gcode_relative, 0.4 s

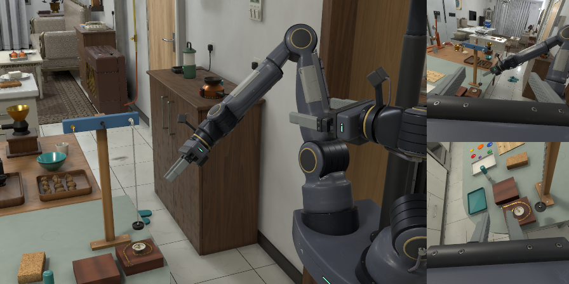R 480 -302 258, 75 20 -64, 0 -95 -30, 28. L 266 107 549, 35 -93 -7, -93 -36 6, 110. Camera 739 951 832, -28 -90 -35, -96 29 0

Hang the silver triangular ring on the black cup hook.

T1 G91 G1 X17.2 Y12.6 Z0.3 A5.7 B3.3 C-9.7 S27.6
T2 G91 G1 X-0.1 Y0.2 Z0.0
